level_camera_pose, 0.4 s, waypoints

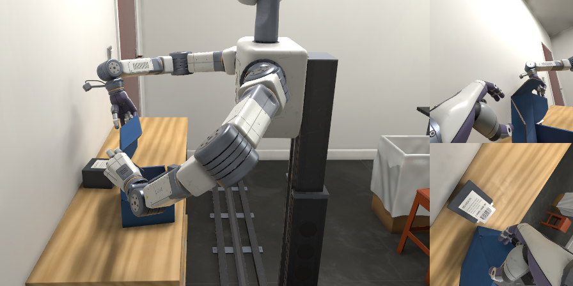R -325 502 1444, 17 62 -76, 28 71 64, 59, tips 15 10 124, 24 84 125, 6 84 125, -10 40 66, -21 39 60. L -255 501 1131, -23 41 88, 63 76 -19, 59, tips 15 -10 124, 24 -84 125, 6 -84 125, -10 -40 66, -21 -39 59. Base. Camera 730, 1 35 94, 100 -1 0
R419626611517562424528571564059t500500500i500500500m500500500r500500500l500500500 L436625533477541588563576481059t500500500i500500500m500500500r500500500l500500500 B500500500

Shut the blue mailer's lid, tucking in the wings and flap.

R420628607518559421542568561059r500500499l500500499 L437627536487532594575565488059r500500501l500500501 B500501500
